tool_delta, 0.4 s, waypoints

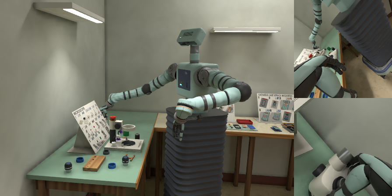R -371 538 2031, -4 100 1, -100 -4 6, 49, tips 14 -3 105, 11 79 105, 5 38 57. L 165 411 1203, 0 100 0, 25 0 -97, 50, tips 13 -8 105, 20 -70 106, 5 -70 105. Base. Camera 631, 0 17 98, 100 -2 0

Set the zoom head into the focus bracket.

R497502472500501501485t500539499i505456493m500500497 L499498499500500500499t500500500i499501500m500501500 B500500500
